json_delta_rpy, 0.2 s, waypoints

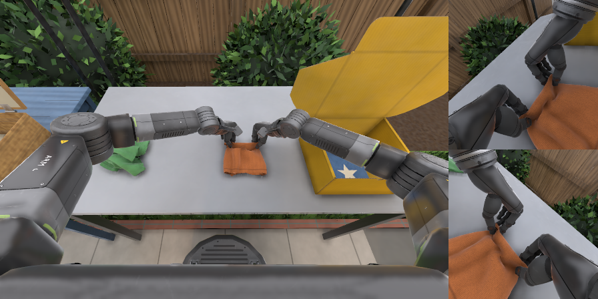R 515 -134 28, -12 14 -98, 91 42 -5, 3, tips 16 35 125, 21 54 127, 4 52 126, -13 47 122, -28 49 109. L 521 -30 29, -13 -13 -98, -88 48 5, 2, tips 16 -33 125, 20 -52 126, 5 -50 127, -13 -47 122, -28 -49 109. Base. Head 0 54. Camera 74 -1 630, 57 0 -82, 0 -100 0

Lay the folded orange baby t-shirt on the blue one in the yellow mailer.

{"right": {"position": {"x": -2.0, "y": -1.7, "z": 15.7}, "rotation": {"roll": -0.1, "pitch": -0.1, "yaw": -0.1}, "grip": 0.00, "thumb": {"thumb_x": 3.6, "thumb_y": 34.5, "thumb_z": -16.8}, "index": {"index_x": -1.8, "index_y": -22.9, "index_z": -10.2}, "middle": {"middle_x": 1.3, "middle_y": -12.1, "middle_z": -6.2}, "ring": {"ring_x": 0.0, "ring_y": -0.2, "ring_z": -0.1}, "little": {"little_x": 0.2, "little_y": 0.3, "little_z": -0.3}}, "left": {"position": {"x": -3.0, "y": 1.3, "z": 15.8}, "rotation": {"roll": 0.1, "pitch": -0.1, "yaw": 0.0}, "grip": 0.00, "thumb": {"thumb_x": 3.9, "thumb_y": -36.1, "thumb_z": -17.0}, "index": {"index_x": -1.1, "index_y": 20.4, "index_z": -8.8}, "middle": {"middle_x": -0.3, "middle_y": 13.0, "middle_z": -7.0}, "ring": {"ring_x": 0.0, "ring_y": 0.2, "ring_z": 0.0}, "little": {"little_x": 0.1, "little_y": 0.0, "little_z": 0.0}}, "base": {"forward": 0.2, "left": 0.0, "turn_left": 0.0}, "head": {"pan": 0.0, "tilt": -0.1}}
